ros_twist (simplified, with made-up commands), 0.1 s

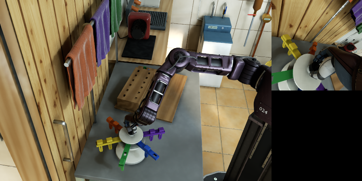R 513 -412 159, 0 -1 -100, -16 -99 1, 27, tips 11 17 105, 20 56 105, 6 57 106, -8 36 47, -18 35 43. Base. Camera 1052 212 1093, -51 -57 -65, -75 66 2

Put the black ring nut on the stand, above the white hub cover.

twist: {linear: {x: 0.000, y: 0.000, z: 0.000}, angular: {x: 0.00, y: 0.00, z: 0.00}}
gripper: {position: 0.039}
thumb: {thumb_x: 0.001, thumb_y: -0.014, thumb_z: 0.000}
index: {index_x: 0.000, index_y: 0.021, index_z: 0.001}
middle: {middle_x: 0.002, middle_y: 0.022, middle_z: 0.000}
ring: {ring_x: 0.001, ring_y: -0.016, ring_z: 0.021}
little: {little_x: -0.001, little_y: -0.005, little_z: 0.010}
cmd_vel: {linear: {x: 0.000, y: 0.000}, angular: {z: 0.00}}
